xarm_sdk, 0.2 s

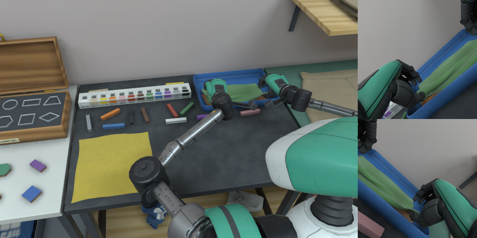R 730 -160 851, 54 0 -84, 84 13 53, 25, tips 15 27 124, 21 67 125, 4 67 125, -12 67 122, -27 69 110. L 737 38 854, 54 -1 -84, -83 18 -53, 22, tips 15 -28 124, 22 -65 125, 4 -66 125, -13 -66 122, -28 -67 109. Base. Camera -73 355 1593, 68 -14 -72, -20 -98 1
right.set_servo_cartesian([729.7, -160.5, 851.5, 147.8, 4.3, 96.4])
right.set_gripper_position(222)
right.move_thumb(14.7, 26.8, 124.4)
right.move_index(21.1, 66.5, 125.3)
right.move_middle(3.8, 67.1, 125.2)
right.move_ring(-12.4, 66.6, 121.6)
right.move_little(-27.4, 68.9, 109.6)
left.set_servo_cartesian([737.2, 38.0, 854.0, -147.7, 4.8, -99.0])
left.set_gripper_position(198)
left.move_thumb(15.0, -28.2, 124.1)
left.move_index(21.6, -65.4, 125.3)
left.move_middle(4.1, -65.8, 125.2)
left.move_ring(-12.8, -65.7, 121.8)
left.move_little(-27.7, -67.3, 109.3)
base.move(0.0, 0.0, 0.0)

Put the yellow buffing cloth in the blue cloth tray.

right.set_servo_cartesian([726.6, -160.5, 858.7, 148.9, 4.4, 96.5])
right.set_gripper_position(306)
right.move_thumb(15.0, 21.9, 124.4)
right.move_index(20.9, 71.6, 125.4)
right.move_middle(3.9, 71.8, 125.6)
right.move_ring(-12.1, 72.0, 121.5)
right.move_little(-27.2, 73.9, 109.4)
left.set_servo_cartesian([734.2, 37.9, 860.3, -148.8, 4.5, -99.1])
left.set_gripper_position(297)
left.move_thumb(14.9, -22.8, 124.4)
left.move_index(21.3, -70.3, 125.9)
left.move_middle(3.6, -70.5, 125.4)
left.move_ring(-12.8, -71.0, 121.3)
left.move_little(-27.7, -74.3, 109.3)
